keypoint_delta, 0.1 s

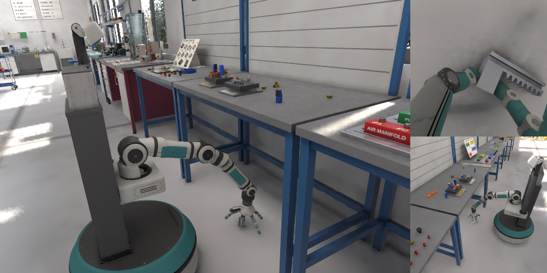R 174 1120 1404, -11 99 3, 55 3 83, 86, tips 0 -13 149, 110 -36 131, 13 19 151, -69 95 129, -112 -37 129. Base. Camera 1150, -2 35 93, 100 6 0

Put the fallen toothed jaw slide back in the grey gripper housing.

R484495504533506506517498482t500504498i503500498m498495498r500500500l500500500
